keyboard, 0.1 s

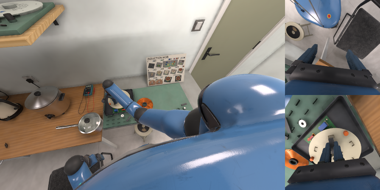R -237 723 433, 0 100 0, -94 0 34, 14. L -307 759 -14, 0 100 0, -79 0 -62, 94. Base. Camera 1620, 0 82 57, 100 0 0

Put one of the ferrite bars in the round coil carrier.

R> f3 x14
